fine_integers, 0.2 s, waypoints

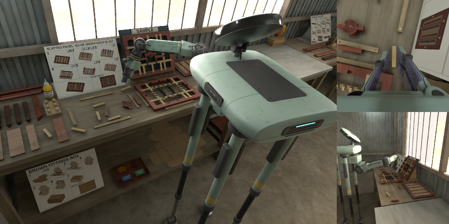R 678 343 73, -17 39 -91, 92 39 -1, 23. Base. Camera -547 612 861, 70 -34 -63, -35 -93 11
67783,34287,7332,-15213,-22985,-3281,2296,0,0,0

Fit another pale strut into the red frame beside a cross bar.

67973,34593,6632,-15243,-23024,-3372,2295,-12,1,-1
